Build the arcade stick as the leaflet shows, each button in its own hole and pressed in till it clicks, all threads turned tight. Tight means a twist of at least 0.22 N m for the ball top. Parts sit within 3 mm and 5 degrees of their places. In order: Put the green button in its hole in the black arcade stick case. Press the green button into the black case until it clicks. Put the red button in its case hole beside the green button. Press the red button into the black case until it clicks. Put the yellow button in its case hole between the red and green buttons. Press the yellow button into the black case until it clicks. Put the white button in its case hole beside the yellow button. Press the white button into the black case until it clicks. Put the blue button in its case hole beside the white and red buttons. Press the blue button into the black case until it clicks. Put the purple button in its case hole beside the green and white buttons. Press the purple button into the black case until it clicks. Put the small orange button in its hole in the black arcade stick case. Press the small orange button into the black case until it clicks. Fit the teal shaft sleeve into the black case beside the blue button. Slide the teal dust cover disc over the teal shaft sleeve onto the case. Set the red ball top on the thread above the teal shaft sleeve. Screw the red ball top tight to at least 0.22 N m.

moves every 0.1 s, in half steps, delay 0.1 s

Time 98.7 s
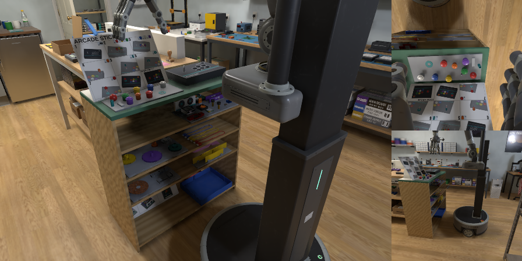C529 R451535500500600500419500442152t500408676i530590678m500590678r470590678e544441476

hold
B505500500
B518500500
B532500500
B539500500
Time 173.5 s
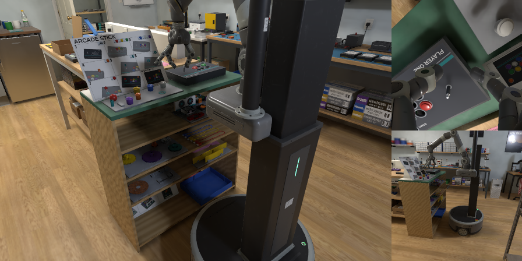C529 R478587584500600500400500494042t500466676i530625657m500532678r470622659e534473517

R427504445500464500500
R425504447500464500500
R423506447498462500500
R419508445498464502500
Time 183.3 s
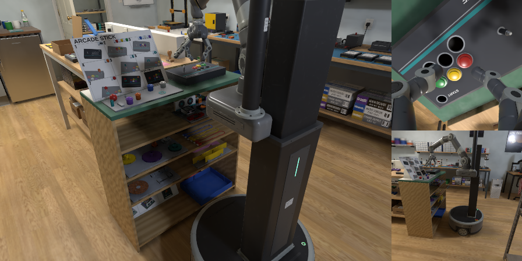C529 R501586619499600500400500492044t500466676i530625657m500534679r470624657e539483534

R446490434498464500500
R448496439498464500500
R448498441498464500500
R448502441498464500500
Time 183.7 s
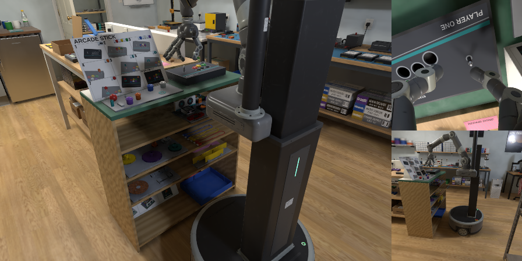C529 R488583604500600501407500464042t500466676i530625657m500532678r470624657e537478527

R450504441500464500500
R450508441500464500500
R450510439500464500500
R446514436498464502500
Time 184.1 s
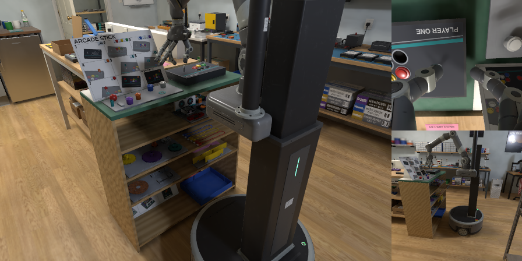C529 R477584591500600501420501440042t500466676i530625657m500532678r470624657e535476522

R442522434498464502500
R444530434500466500500
R446538436500468500500
R455540445500476500500
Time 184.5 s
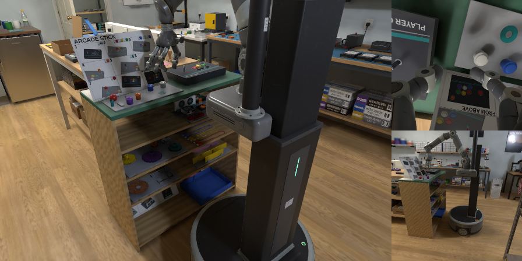C529 R464589577500600500440500420042t500466676i530625657m500532678r470625657e532476520

R470538464500486500500
R483526481
R493510492
R498502498500500502500
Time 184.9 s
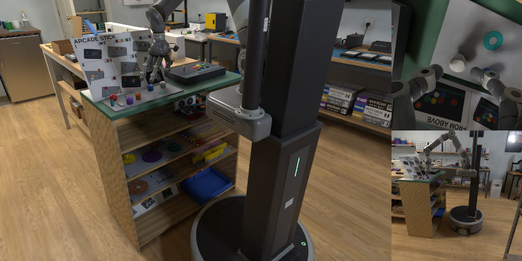C529 R457597568501600500450501413042t500466676i530625657m500532678r470625657e527478521

hold
hold
R502516500
R502534500
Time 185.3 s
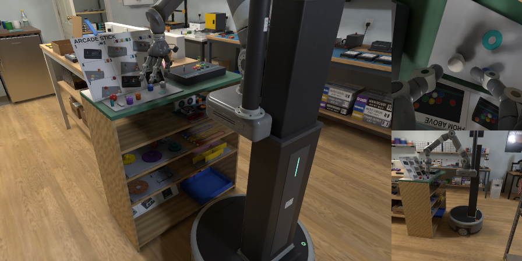C529 R457597568500600500450500413042t500466676i530625657m500532678r470625657e528478521

R500536502
R500528500
hold
R502504500
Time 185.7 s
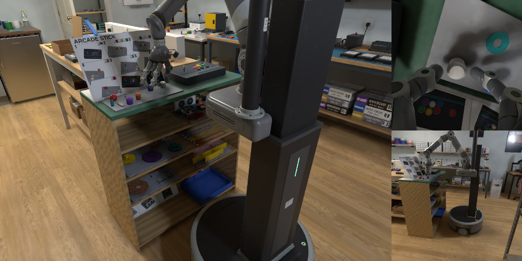C529 R457604568500600500450500413042t500466676i530625657m500532678r470625657e526480524

hold
R500500500
Rt500504500m500496500
Rt500505500m500495500
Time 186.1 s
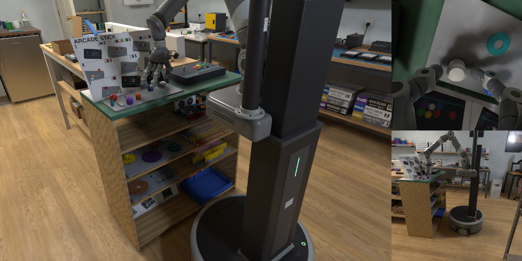C529 R457605568500600500450500413042t500466676i530625657m500532678r470625657e526480524

Rt500505500
Rt500505500m500495500
Rt500507498i500499501m500490497r500498502
Rt500503500i500499500m500497500r500501500
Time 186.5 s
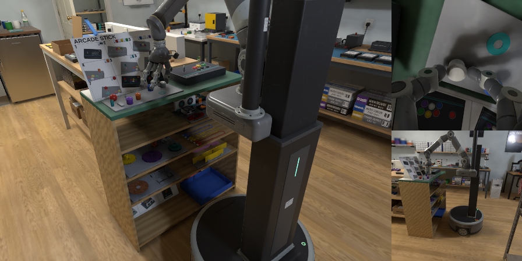C529 R457605568500600500450500413031t500472676i530625657m500526678r470625657e526480524

Rt500505499i500499501m500493498r500498502
Rt500510497i500495504m500485495r500493506
R500498500t500513495i500494505m500479492r500491508
R502482502t500511496i500491507m500483494r500492506
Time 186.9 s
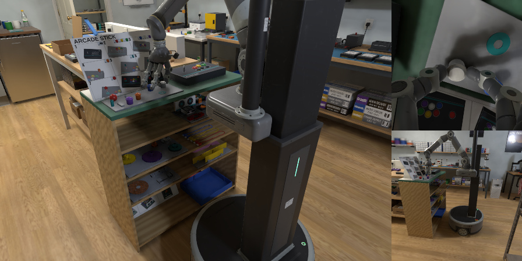C529 R457605568500600500450500413028t500473676i530621661m500524677r470618663e526480524

R508462506i500492506m500484495r500494504
R521444521t500510497i500492506r500495504
R534436536i500492505r500492505
R547440551t500509497i500492505m500485495r500492505
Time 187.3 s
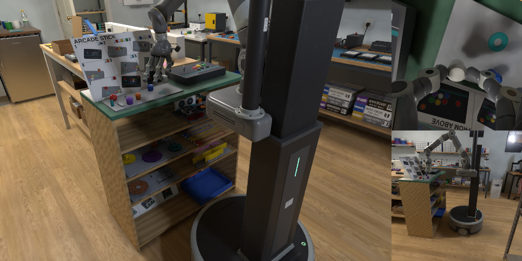C529 R460595571500600501450500413027t500474675i530611668m500525677r470611668e529477522

R558448562r500495503
R564460570t500509498i500494503r500495502
R568470572i500495503r500496502
R569480575i500495502r500496502
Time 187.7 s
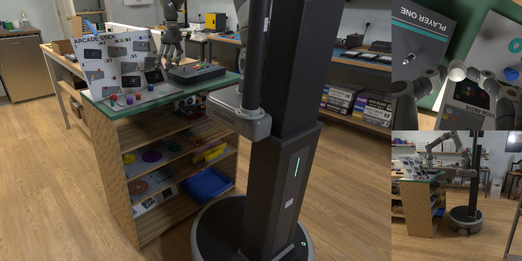C529 R473585585499600500451500413028t500474675i530603673m500525677r470603673e536475521

R569486575i500496502m500486496r500495503
R569494577t500508497m500487496
R571500577t500507498i500496502m500488497r500497501
R571510575m500489497
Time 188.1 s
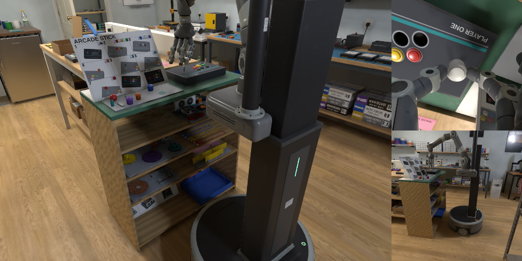C529 R489582602500600500450500413028t500474676i530598675m500525678r470598676e541477526

R570516573t500506498
R562524568m500490497r500498501
R554530560t500505498i500499500
R539530543m500491497
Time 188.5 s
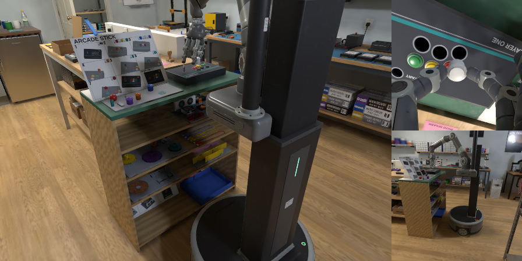C529 R503586617500600500450500413028t500473676i530596676m500525678r470596676e545481534

R526526528
R513514513t500506498m500490497
Rt500508498m500488496
Rt500509498m500487496
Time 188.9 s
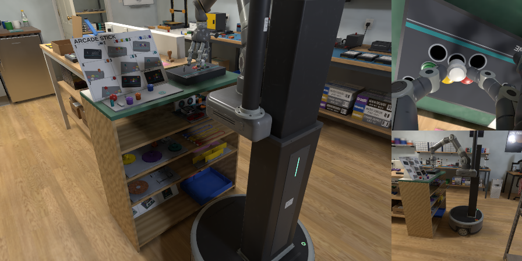C529 R508591623500600500450500413028t500473675i530595676m500525678r470595677e547485539

R500500498
R500504500t500508498
R500514500
R500524500t500507498m500489497
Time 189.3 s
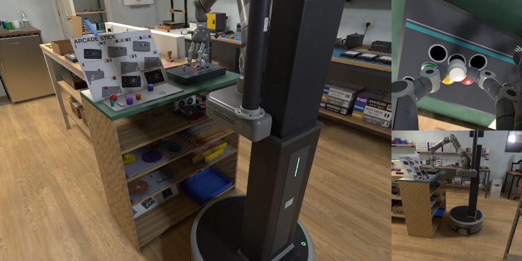C529 R508592622500600500450500413028t500473676i530595676m500525678r470595677e547485539

R500524500t500506498m500490497
R500520500
R500514498m500491497
R500508500t500505498
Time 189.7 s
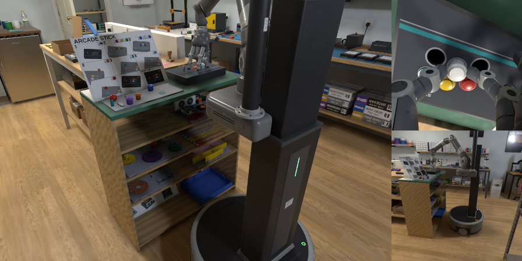C529 R509597622500600500450500413028t500473676i530595676m500525678r470595677e547487541

R500504500
hold
Rt500507498m500489497
Rt500509498m500487496
Rt500507498m500490497
Rt500502499m500497499
Rt500499500m500501500
Rt500497500m500502500
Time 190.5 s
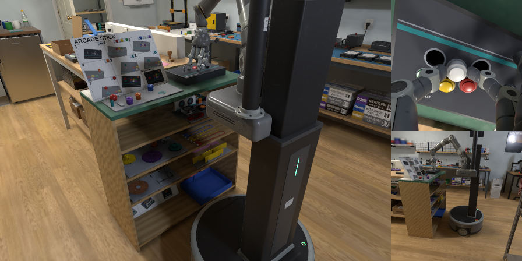C529 R508597622500600500450500413030t500473676i530595676m500526678r470595677e547487541

Rt500496500m500503500
Rt500495500m500504500
Rt500495500i500514492m500505500r500515492
Ri500517491r500522487
Ri500517490r500522486
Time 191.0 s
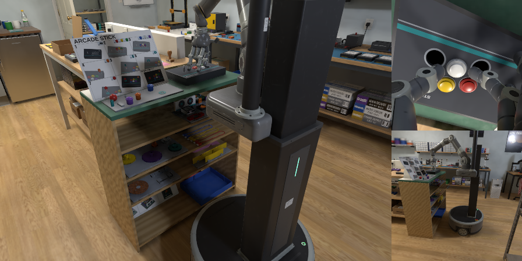C529 R508597622500600500450500413038t500468676i530597675m500530678r470597676e547487541

Ri500515490r500515489
R500498502i500514490r500510492
R503488508r500507494
R509478517i500506495
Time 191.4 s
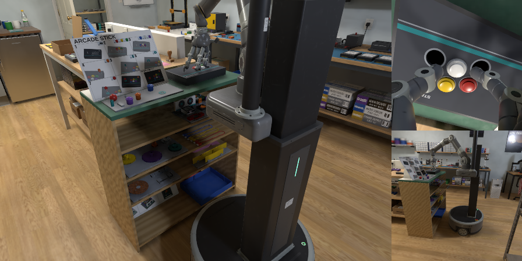C529 R508597622500600500450500413043t500466676i530618662m500532678r470620661e547487541

R518480529
R522494535
R514508525i500501499
R503518508
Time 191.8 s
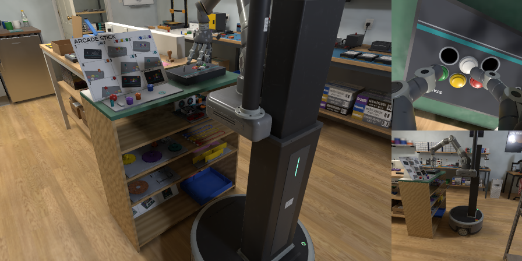C529 R512594628500600500450500413043t500466676i530624658m500532678r470624657e548489543

R498520500
R498524500
R500524500
Rm500502503
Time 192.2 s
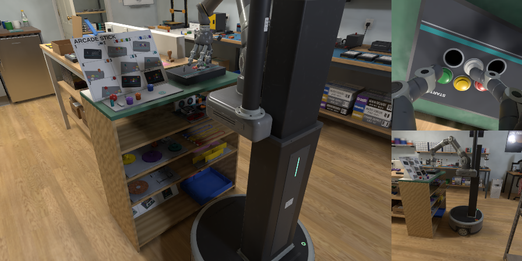C529 R512596629499600500450500413041t500466676i530625657m500531676r470624657e548490545

R500520502
Rm500503504
R498516500
R491494491m500504505
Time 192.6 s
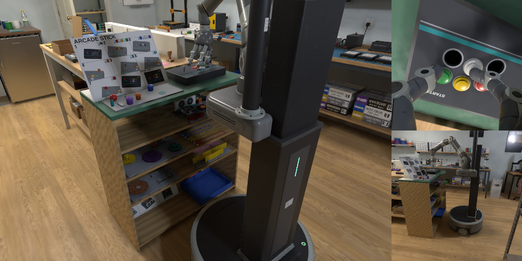C529 R512596629499600499450499413041t500466676i530625657m500530676r470624657e548490545

R477472479
R453462453502510498500m500505503
R434466430502522498500m500499499
R427480423500528498500m500498498
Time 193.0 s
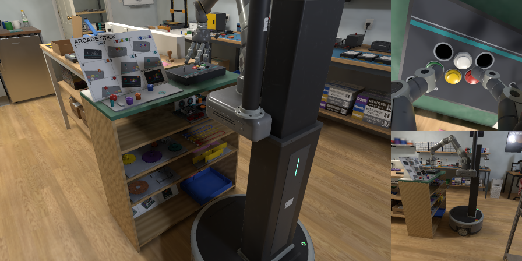C529 R507591624500600500448500415045t500466676i530625657m500534681r470624657e546486540

R427488423500532500500
R427492425500534500500
R427494423498536500500
R427498423498534500500
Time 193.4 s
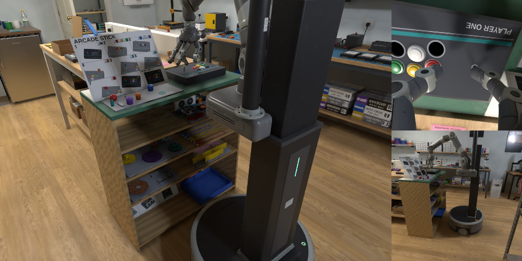C529 R488588605500600501426501432043t500466676i530625657m500532679r470624657e538479528

R427500423500530500500
R427502423500522500500
R425504421498512502500
R427508423
